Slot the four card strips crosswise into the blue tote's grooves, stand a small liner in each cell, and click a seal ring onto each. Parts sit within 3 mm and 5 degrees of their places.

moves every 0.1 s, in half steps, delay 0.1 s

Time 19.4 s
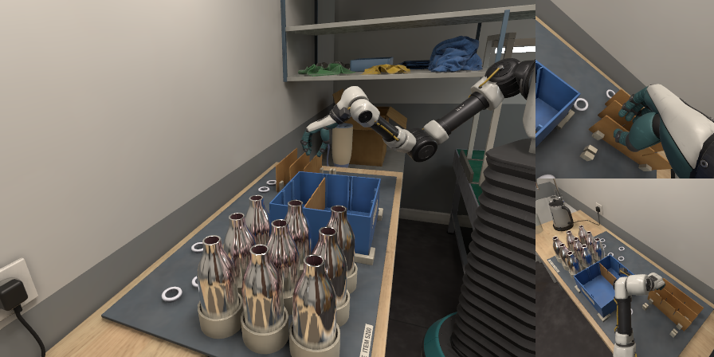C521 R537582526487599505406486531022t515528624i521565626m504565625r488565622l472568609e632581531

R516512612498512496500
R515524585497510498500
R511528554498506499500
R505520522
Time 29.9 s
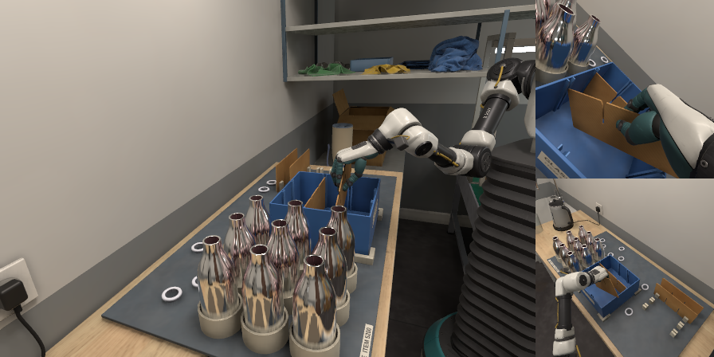C521 R548588457476597502403476511000t518543622i521554626m507551625r488547620l474547608e649582481

R495500497501500498500
Rt505543466i496462478
hold
hold
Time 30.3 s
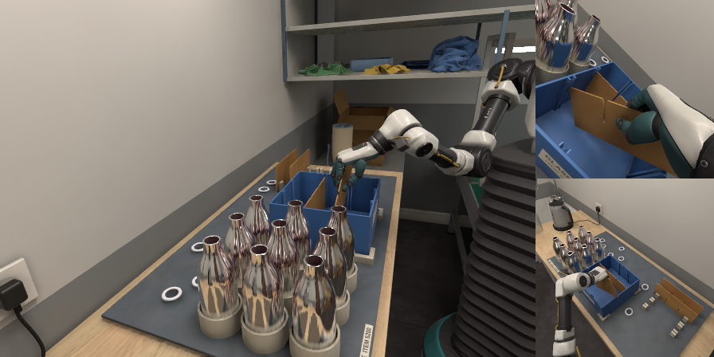C521 R548589457477597502403476511000t520546621i521556627m502551625r487548620l473547608e649582481

hold
R504496498
hold
R501496498506500499500
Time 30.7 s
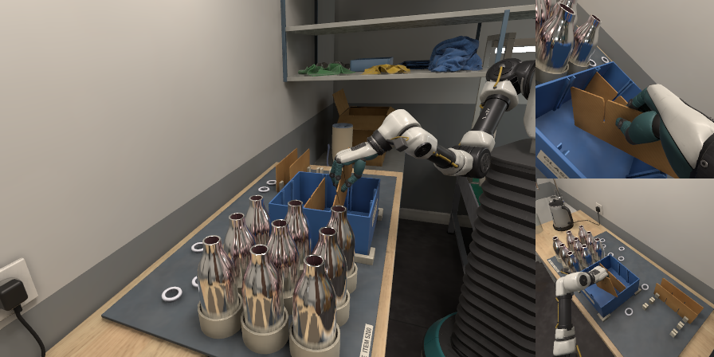C521 R548589457477597502403477511000t521546621i521556627m502551625r488548620l473547608e649582481

R499494497512500496500
R500494496519500493500
R503494495524500489500t503543465i496461477r501497499
R503496495526500488500
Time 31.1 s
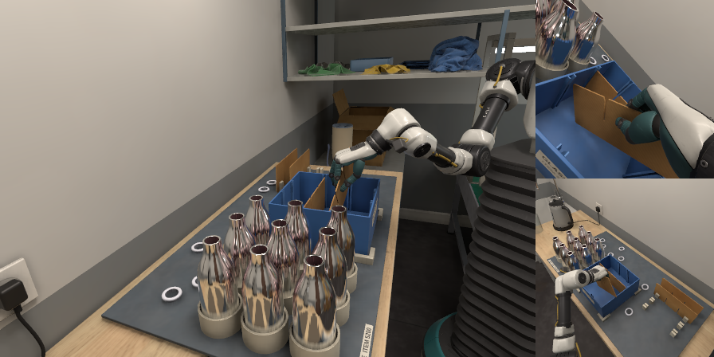C521 R547588457479598508403479509000t522546621i521557627m502551625r488547620l473547608e647580480

R500496496527500487500
R500498496527500487500
R500500496529500488500
R502500494529500488500
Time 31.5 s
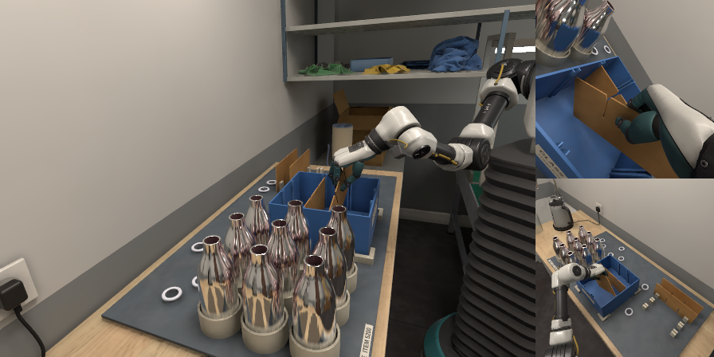C521 R547587456487596524401485506000t522547620i521557627m502550624r488546620l473547608e644574476

R500502496530500486500
R502502497530500486500
R502502497530500486500
R502504497526500488500
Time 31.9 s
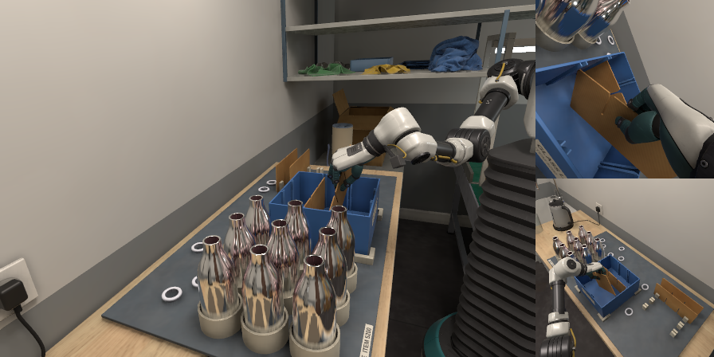C521 R547587456495591541400492504000t523547620i521557627m502550625r488546620l473547608e641566473

R501504498521500490500t500541466
R503504499514500492500
hold
hold
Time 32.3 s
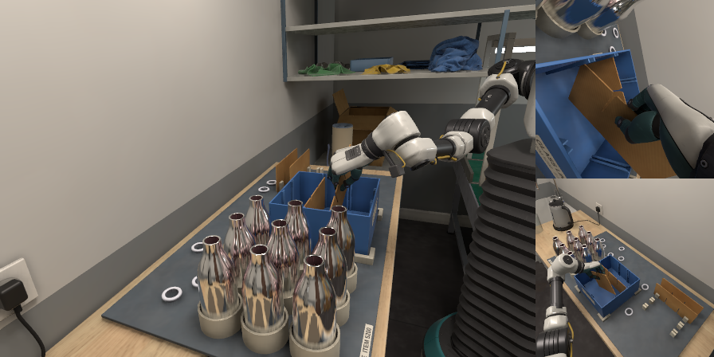C521 R547587456500585552400498503000t523548620i521557627m502551625r488547620l473547608e638559471

hold
R506490509500500500500
R509478515497500501500
R512464519490498505500
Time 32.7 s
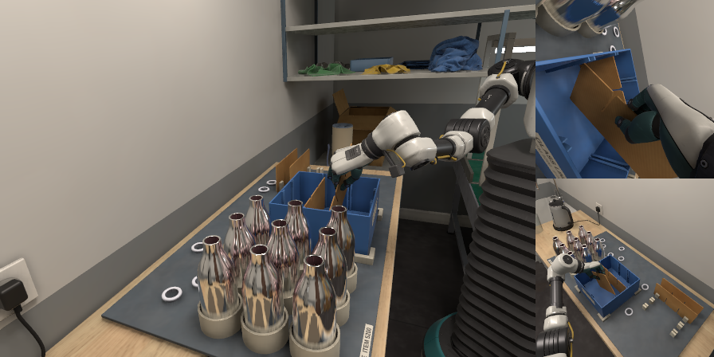C521 R548586457500585552400499503000t523548620i521557627m502549624r488545620l473547608e638559471

R512456515481498507500t499541467i496460476r500497499
R511454512477498509500
R509458508475498510500
R508464505476496511500t498541467m503489493r501498499
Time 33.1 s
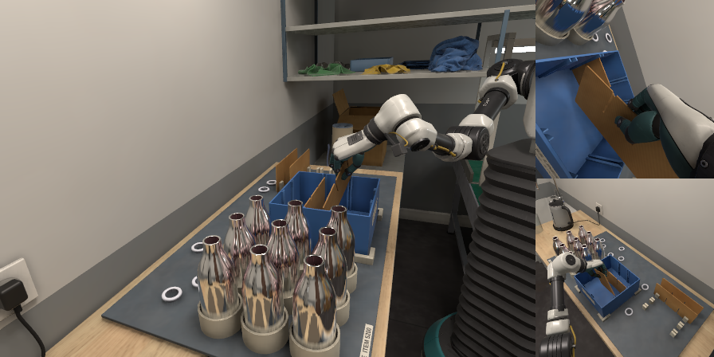C521 R549579459495591542400494502000t524548620i521557627m503548623r488543619l473547608e640565473

R505464503476496511500
R506468502476496508500
R506468502476496508500
R506474502476496508500
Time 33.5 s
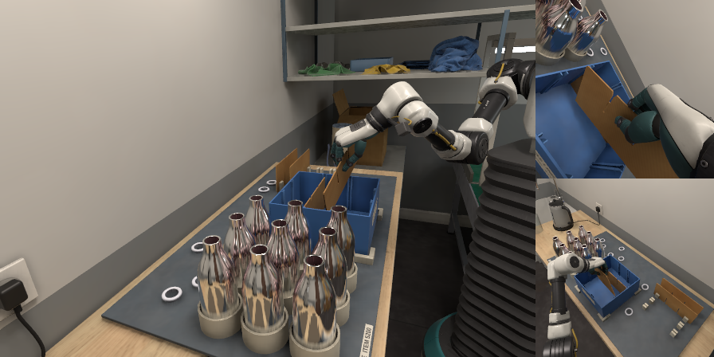C521 R549573459489596526401488501000t524548620i521557627m502548623r489542619l473547608e641569475

R506476502475498510500
R504482500475498510500
R504486500475496510500t497541467m503490494r500499499
R504492500475496510500
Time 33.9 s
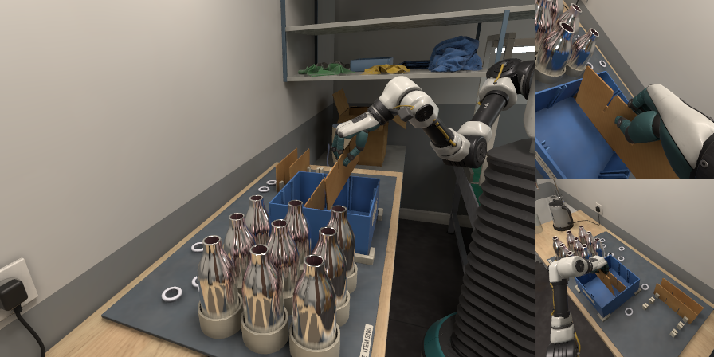C521 R549570459482598509402482501000t524548620i521557627m502548623r489542619l473547608e642572477

R504496500476496508500
R504502498481498507500
R502506497488498504500
R502504497493500503500
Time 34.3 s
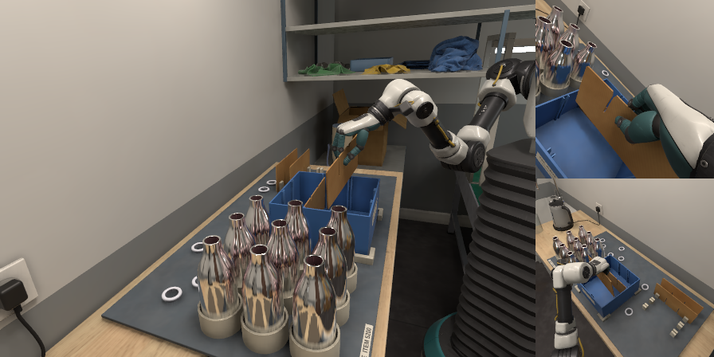C521 R549570458477597494403477502000t523548620i521557627m502548623r489543618l473547608e644577481

hold
hold
R503494499499498502500
R503490499496494502500t496541467
R503490499496492502500
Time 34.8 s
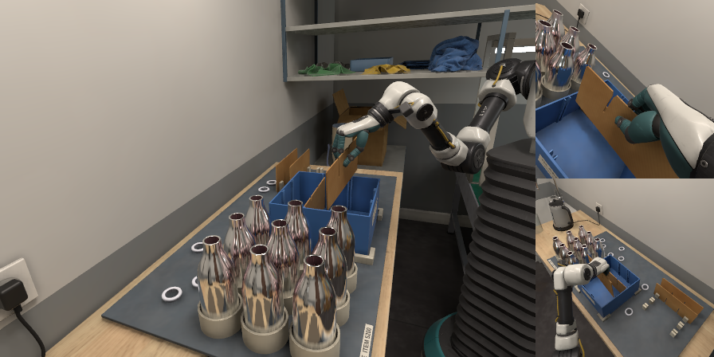C521 R549570458476597492403476502000t523548620i521557627m502548623r489543618l473547608e644578482

R503490499494492501500
R503492499493494503500
R503492499493494503500
R503496499495494504500
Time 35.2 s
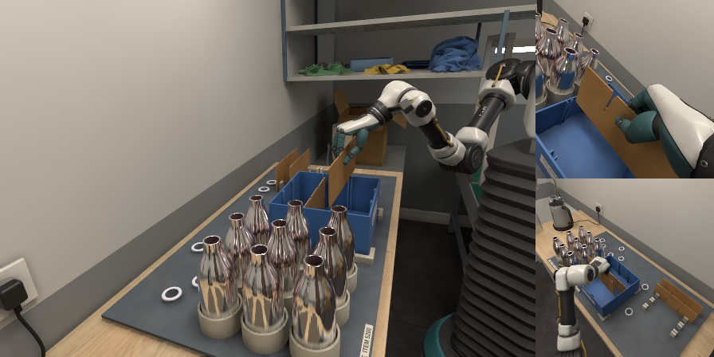C521 R549569458475596487403475498000t523548620i521558627m502548623r489543618l473547608e644579484

R503498499495494504500
R503502499494492501500
R503504499494492501500
R503504499494494501500t495541467i496459475m503491495
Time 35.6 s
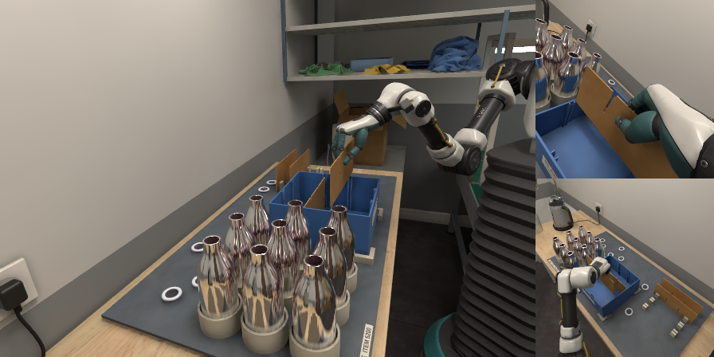C521 R549570458474595483404473495000t523548620i521558627m502548623r489543618l473547608e644581486

R503504499493494503500
R503502499496496502500
hold
Rm500491495r500499500
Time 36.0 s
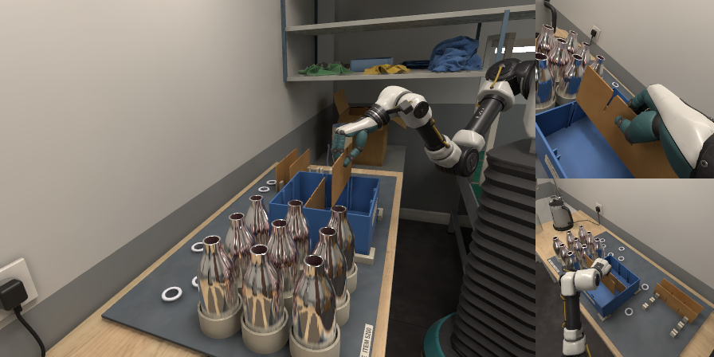C521 R549571458474594478405471492000t523548620i521558627m505549624r489543618l473547608e644583488

hold
hold
R504494500503500499500m498492496r500499500
R504494500503498499500
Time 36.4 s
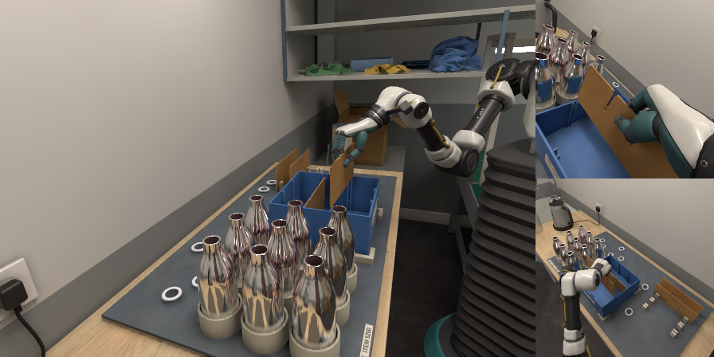C521 R549571458474594478405471492000t524548620i521557627m507549624r489542618l473547608e644583488

R503494499506498499500
R503496499506498499500
R502498497506498499500i495459475m500492495r500498499
R502504497506500499500
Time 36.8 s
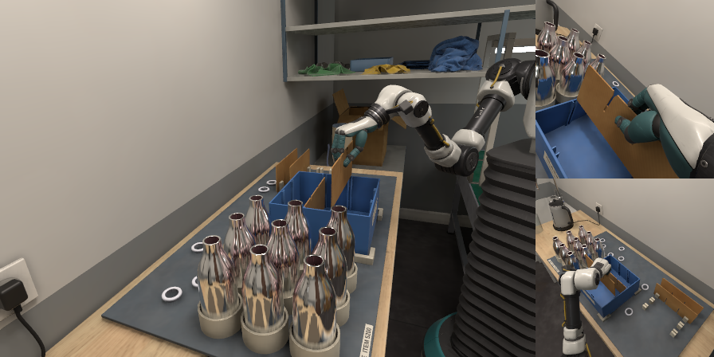C521 R549571458475595481404472490000t524548620i521558627m505549624r489541619l473547608e643582488

R502506494
R500508493503500499500
R500508496500500500500
R503508499497500501500
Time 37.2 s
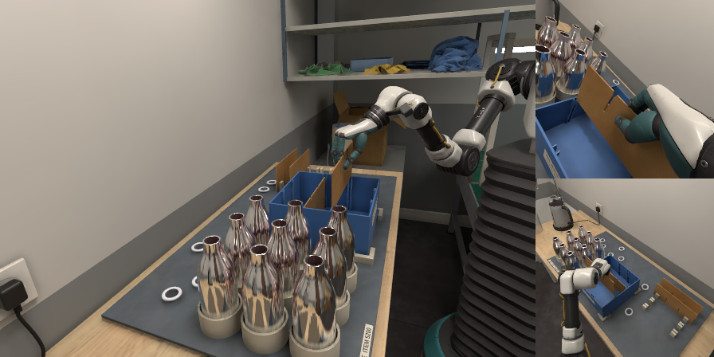C521 R549572457476595483404474489000t524548620i521558627m505549624r488541618l473547608e644582487

R505508503494500501500
R505508503493500503500
Rr501498499
hold
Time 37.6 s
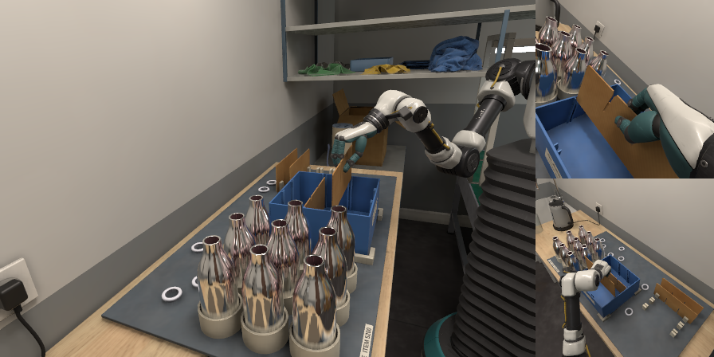C521 R549575457475595481404473490000t524548620i521558627m505549624r488541618l473547608e645584488

hold
R504508500
R505524503499500502500
R505544503
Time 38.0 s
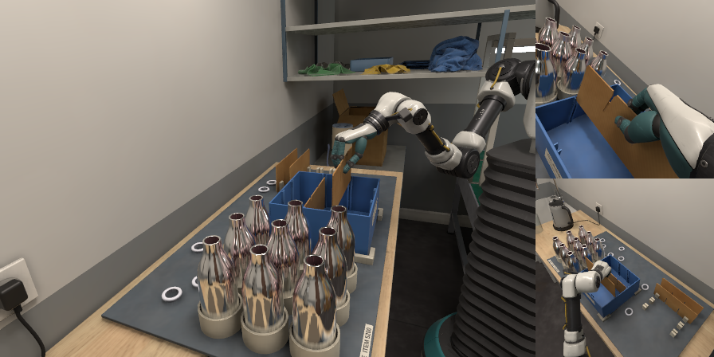C521 R549576458474595480405472490000t524548620i521558627m505549624r489541619l473547608e645584489

R504558500i495460476r501497498
R503566499
R503570499
R503568499
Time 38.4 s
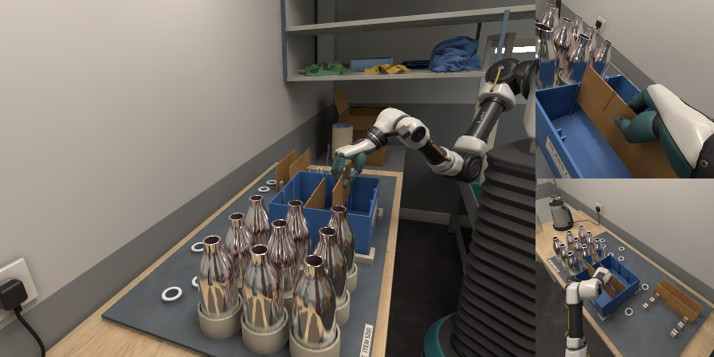C521 R549588458474594479405472490000t524548620i521558627m505549624r489541618l473547608e650589492

R504566498
R503554499
R503538499
R503518499
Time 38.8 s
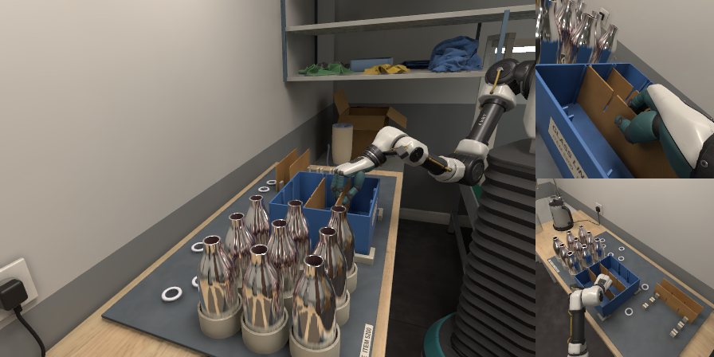C521 R549600458474594479405472490000t524548620i521558627m505549624r489541618l473547608e654593494

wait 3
R503498499t496523487i498478491m500496498r500498499
Rt500499500i500499500m500499500r500499500
Rt500498500i500502500m500502500r500502500l500502500
Rt499497500i499504500m500504500r500505501l499504500
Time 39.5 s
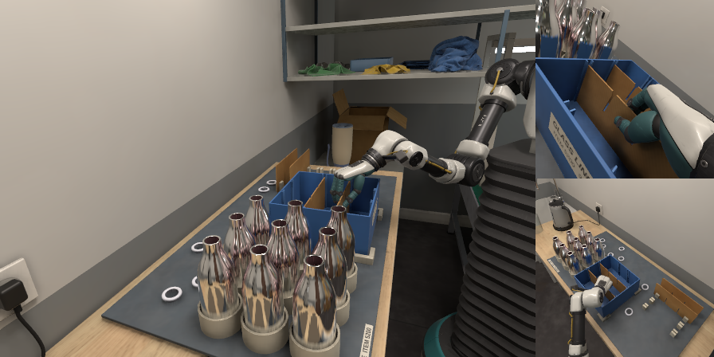C521 R549602458474594479405471490000t525546621i522558627m505549624r489541618l473547608e655594495

Rt496489501i500512499m500513500r499515501l499513501
Rt492482503i499510497m500516500r499520503l498515501
Rt492486503i499504498m499511501r500514501
Rt495493502i500498499m499504501r500510501l500509500
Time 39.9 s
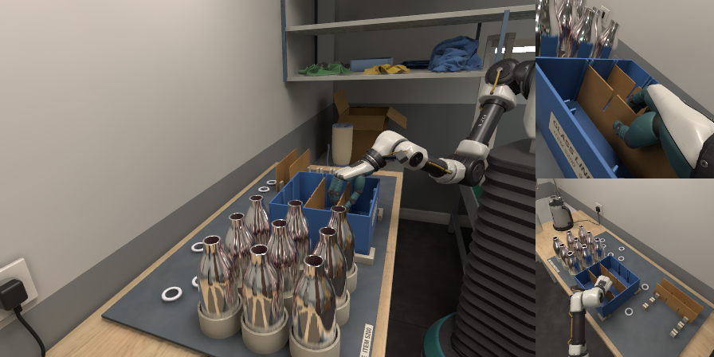C521 R549603458474594479405471490014t521536622i521568626m505561624r488555620l472558609e655594495

Rt497499501r500505501
Ri500498500l501504500
Rt499500500i500499500r500502500
hold
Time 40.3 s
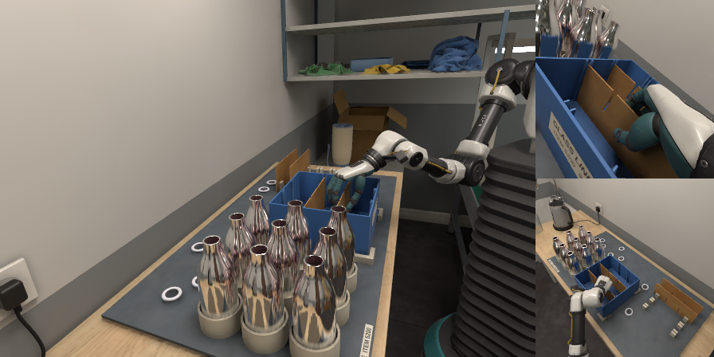C521 R549602458474594479405471490022t516529624i521566625m504565625r488565622l472567609e655594495

hold
R503480499
R503464499
R503440499
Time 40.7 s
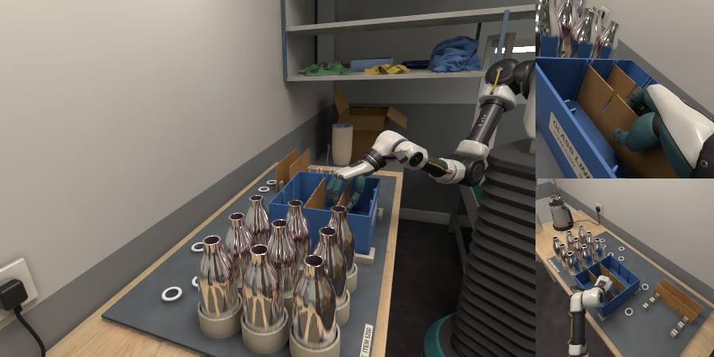C521 R549602458474594479405472490022t515529624i521566625m504565625r488566621l473568609e655594495

R504428498
R504418498
R503420499
R503434499
